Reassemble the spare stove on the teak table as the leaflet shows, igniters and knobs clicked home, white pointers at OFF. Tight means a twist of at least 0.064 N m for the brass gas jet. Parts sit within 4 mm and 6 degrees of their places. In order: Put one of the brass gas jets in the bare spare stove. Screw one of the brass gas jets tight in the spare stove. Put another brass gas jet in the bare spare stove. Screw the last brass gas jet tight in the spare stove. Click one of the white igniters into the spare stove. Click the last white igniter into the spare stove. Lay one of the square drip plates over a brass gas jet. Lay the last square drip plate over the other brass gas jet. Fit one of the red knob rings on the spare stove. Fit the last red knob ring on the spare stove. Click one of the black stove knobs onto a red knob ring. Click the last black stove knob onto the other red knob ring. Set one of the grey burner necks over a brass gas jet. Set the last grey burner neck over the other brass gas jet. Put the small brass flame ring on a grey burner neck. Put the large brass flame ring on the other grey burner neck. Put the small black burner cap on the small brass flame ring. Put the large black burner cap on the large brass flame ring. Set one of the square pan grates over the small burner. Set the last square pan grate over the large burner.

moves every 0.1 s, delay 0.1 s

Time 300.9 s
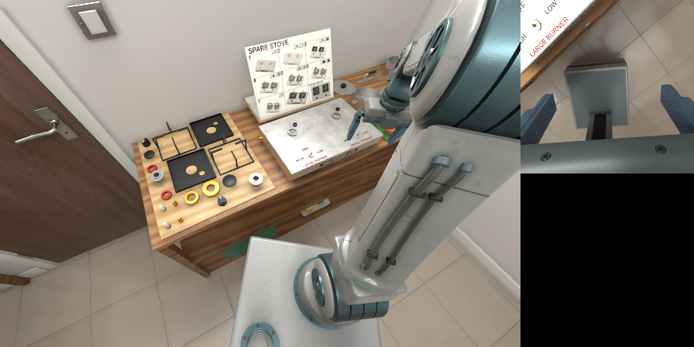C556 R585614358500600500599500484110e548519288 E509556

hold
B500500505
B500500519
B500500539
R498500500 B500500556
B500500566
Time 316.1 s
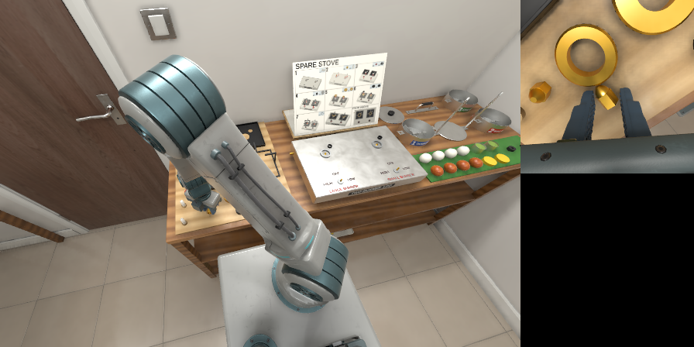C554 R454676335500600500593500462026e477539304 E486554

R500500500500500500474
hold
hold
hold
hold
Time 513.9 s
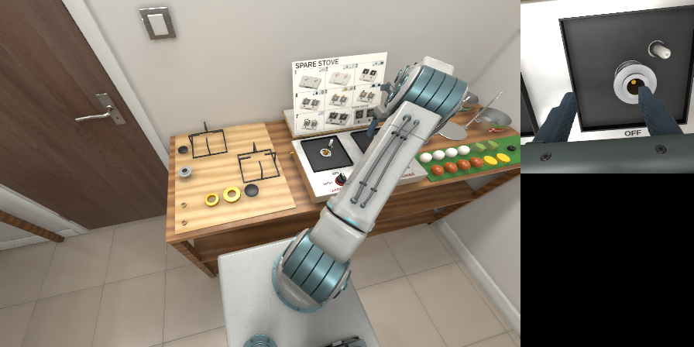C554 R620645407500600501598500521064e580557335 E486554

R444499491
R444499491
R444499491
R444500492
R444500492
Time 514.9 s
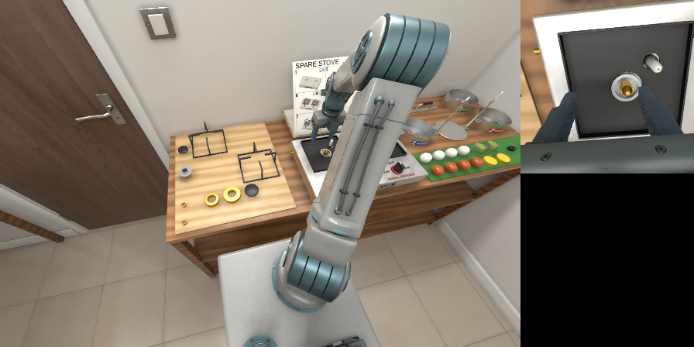C554 R561645398501600500598499521064e551535327 E486554

R445504491e481494498
R445504491
R445504491
R444504492
R444504492
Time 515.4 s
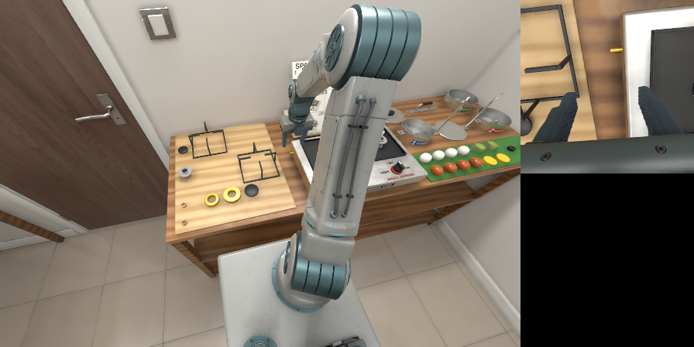C554 R532647393501600500598499521064e540532326 E486554

R445505491
R445504492
R444504492
R444504492
R444505491
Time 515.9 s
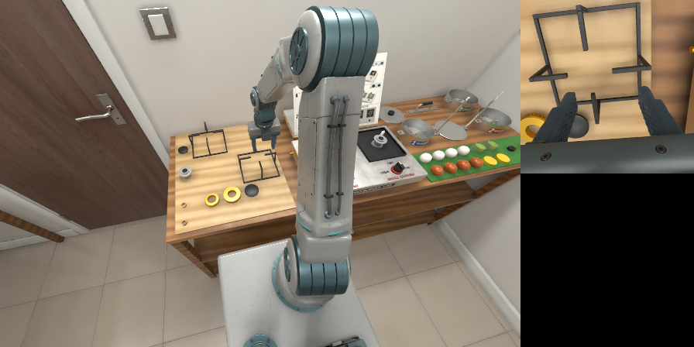C554 R503649389501600500598499521064e527532327 E486554

R445505491
R445504492
R445504492
R444504492
R444504491
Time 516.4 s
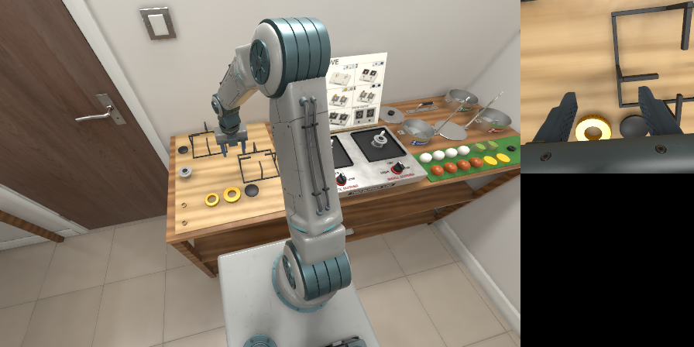C554 R474652385501600500598499521064e513535329 E486554

R445505491500500501500
R445505491e475515506
R445504492e474517506
R445504492e470518504
R446505491
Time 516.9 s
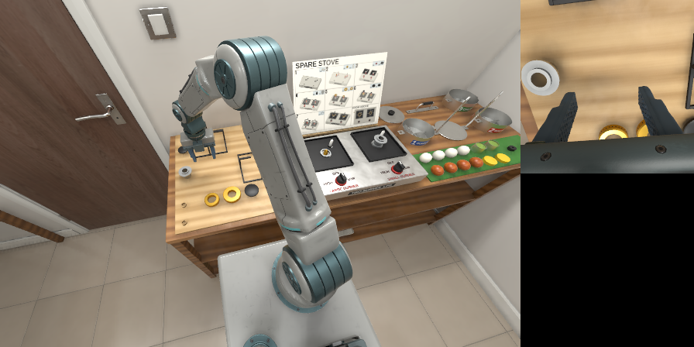C554 R445654380500600500598500521064e499542332 E486554

R450510492
R459515494
R475519497
R490519499
R499513500
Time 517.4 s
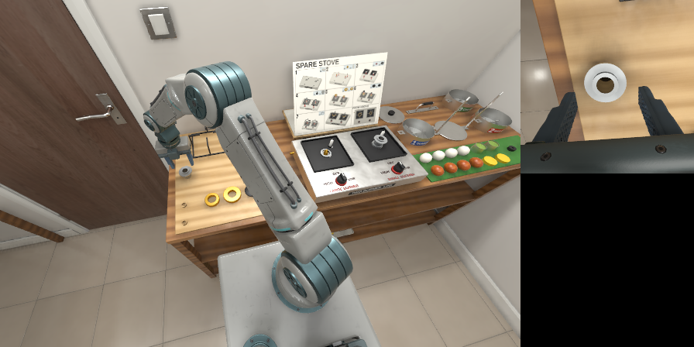C554 R425661377500600500598499521064e484553333 E486554

hold
hold
hold
hold
R500510500
R500520500
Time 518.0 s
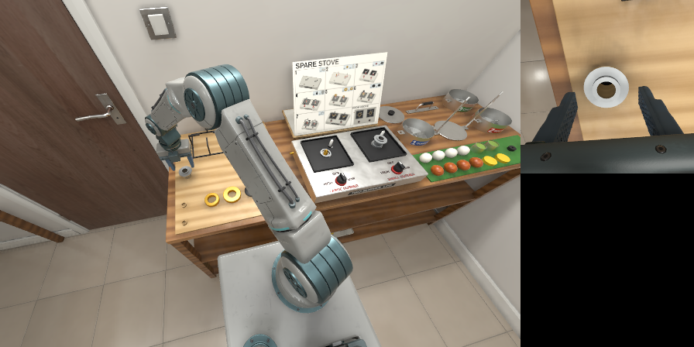C554 R425663377500600500598500521064e483554334 E486554

R500523500
R499517500
R500509500
hold
hold
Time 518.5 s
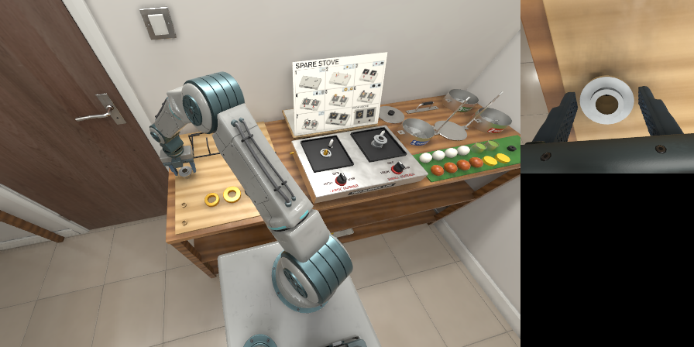C554 R424672377500600500598500521064e480559336 E486554

hold
R500500500499500500460
R500500500499500500460
R501500500500500500460
R501500500500500500490
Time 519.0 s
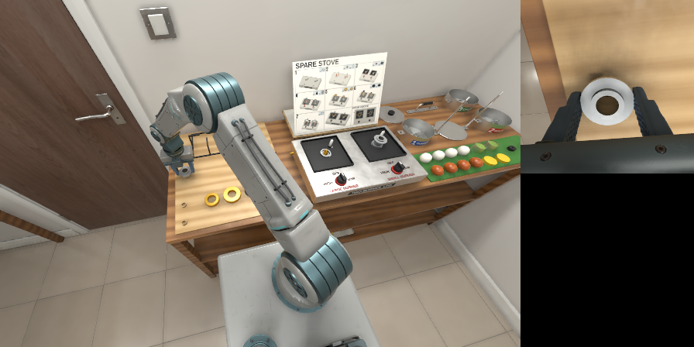C554 R424672377500600500598500521052e481559337 E486554

R500500500500500500490
R500500500500500500490
hold
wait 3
R504483501
R511468502
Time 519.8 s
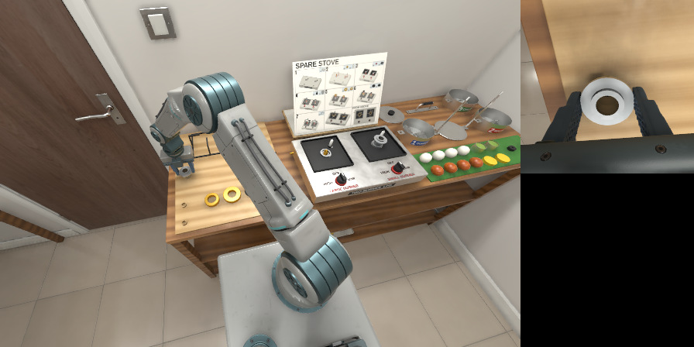C554 R425672377500600500598500521052e481559337 E486554

R527465503
R542474505
R550480506
R552481506
R553482506
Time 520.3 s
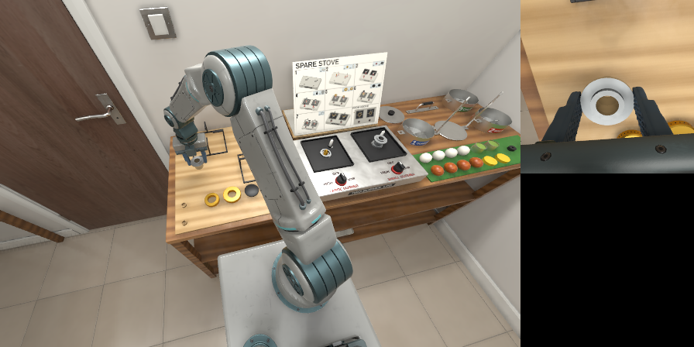C554 R443657379500600500598500521052e493546333 E486554

R553483507
R553484507
R554485507
R555488506
R555490506
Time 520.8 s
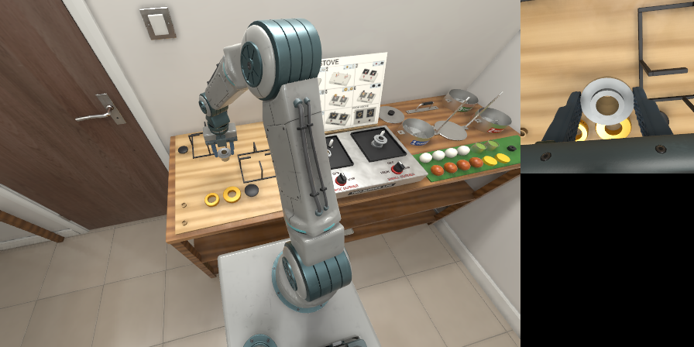C554 R471649383500600500598500521052e510535328 E486554

R555493507
R555495507
R555497507
R555497507
R555497507
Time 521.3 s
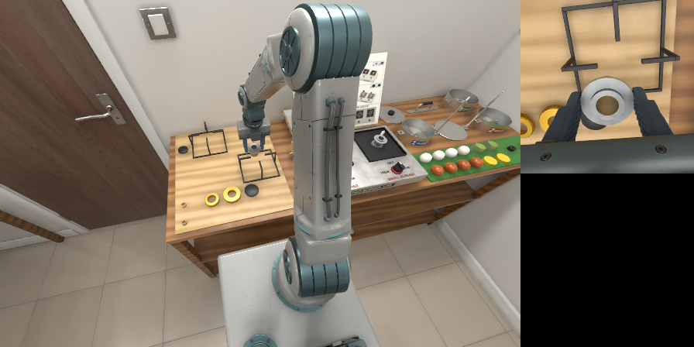C554 R499646386500600500598500521052e523530324 E486554

R555497507
R556497507e525499498
R556497507
R556497507
R555497507
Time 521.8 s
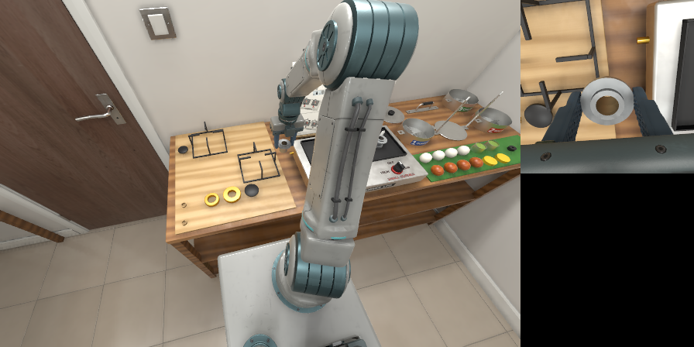C554 R529644390500600500598501521052e536529323 E486554

R555498506500500499500
R555498506
R555497506
R554498507
R550503506
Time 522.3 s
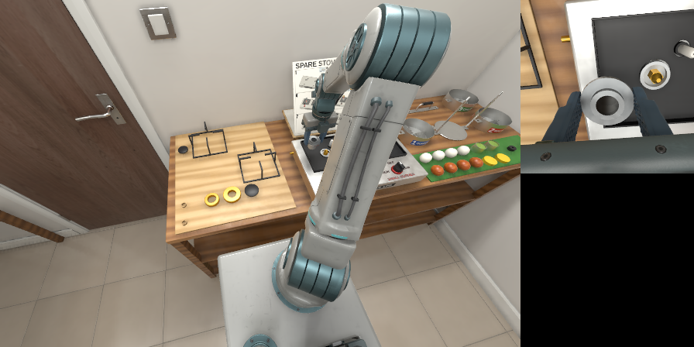C554 R557643393500600499598500521052e547531324 E486554

R543509505
R526515503
R510518502
R501513501
R499505500
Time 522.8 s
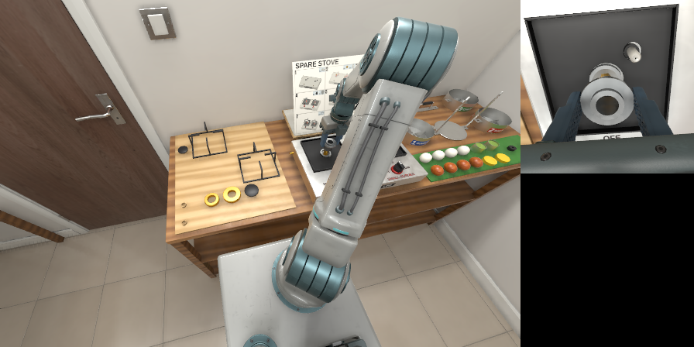C554 R572649395500600499598500521052e555536328 E486554

hold
hold
hold
R499505499
R499510499
R499512499
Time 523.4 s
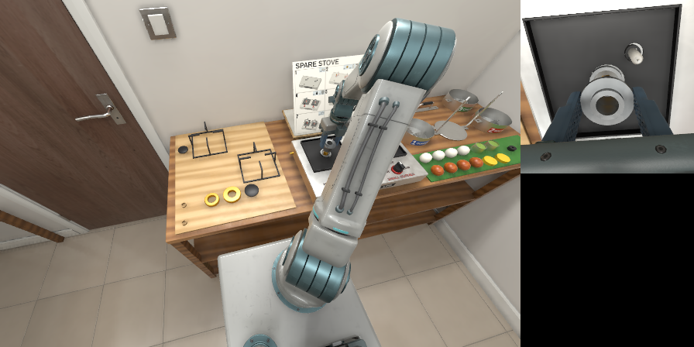C554 R572650395500600500598500521052e555537329 E486554

R500510500
R500509500
R500508500
hold
R500501500
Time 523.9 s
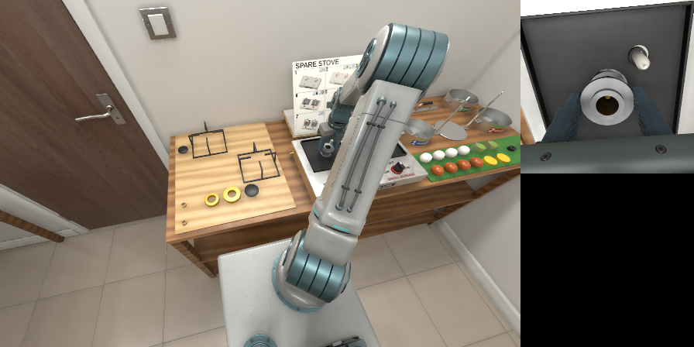C554 R572656395500600499598500521052e556539331 E486554

hold
R500500500
R500500500500500500512
hold
hold
hold
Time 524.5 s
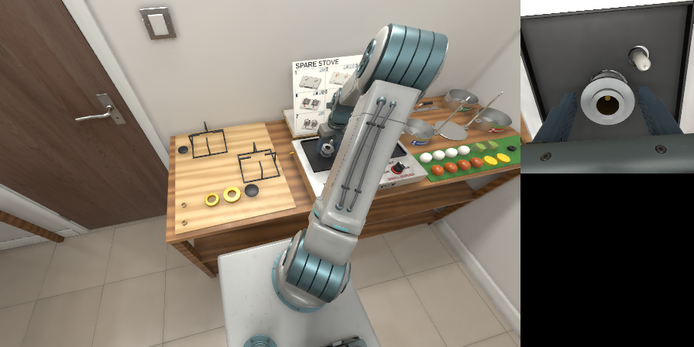C554 R572656395500600500598500521064e556539331 E486554

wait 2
R498483499500500500504
R494468497
R478469491500502500500
R462483484500505500500
R451496481500507500500
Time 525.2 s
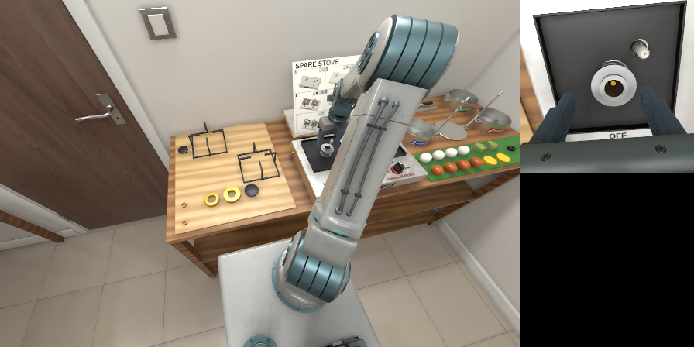C554 R568647393500600500598500520068e553534326 E486554

R449502479500507500500
R448506478500506500500
R448508478500506500500
R448508478500507501500
R448508479500507501500
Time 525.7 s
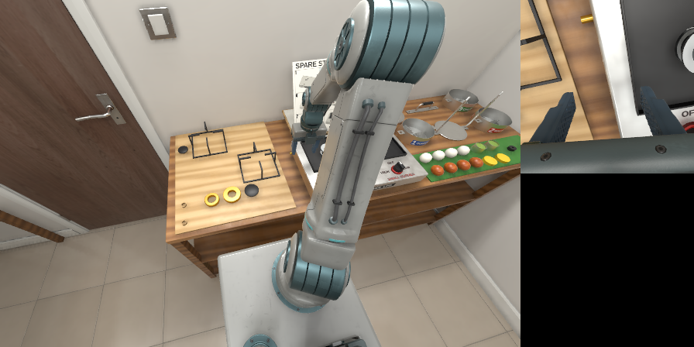C554 R542648382501600500600499508068e540528319 E486554

R448508479499507501500e482497496
R448508479499506500500e482498497
R449508479500506500500
R448508479500506500500
R448508478500507501500
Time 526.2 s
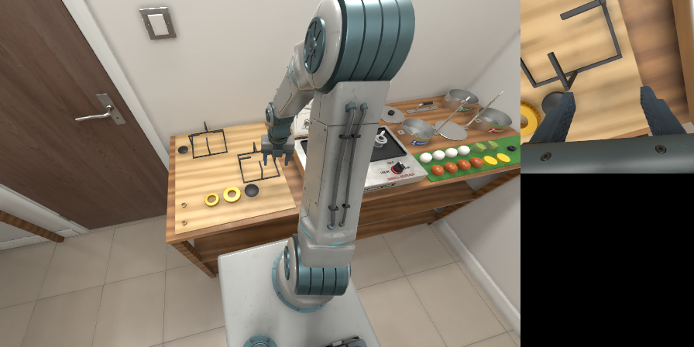C554 R515652371501600500600499496068e529526317 E486554

R448509479500507501500
R449509479500507501500
R448508479500507500500
R448507478500507500500
R448508478500506500500
